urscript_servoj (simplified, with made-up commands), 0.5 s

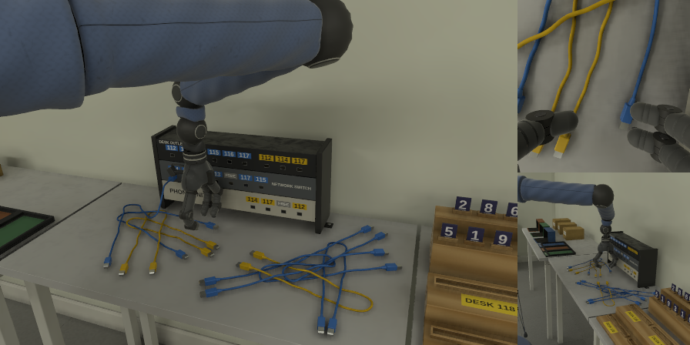R joints 89 37 -111 101 -68 -6 158, 745 -200 43, 2 0 -100, 100 -8 2, 54, tips 0 -39 163, 15 38 165, -15 37 165. Torso joints 726. Base. Camera -197 -680 624, 87 29 -39, 30 -95 -4
servoj([1.5592, 0.6405, -1.9429, 1.7606, -1.1952, -0.1048, 2.7605])
rq_move(164)
set_thumb([0.000, -0.039, 0.163])
set_index([0.015, 0.038, 0.165])
set_middle([-0.015, 0.037, 0.165])
set_torso([0.726])
set_base([0.000, 0.000, 0.0000])

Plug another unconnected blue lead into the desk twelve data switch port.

servoj([1.5408, 0.6299, -1.9436, 1.7196, -1.1764, -0.1056, 2.7248])
set_middle([-0.015, 0.038, 0.165])
set_base([0.000, 0.000, 0.0004])
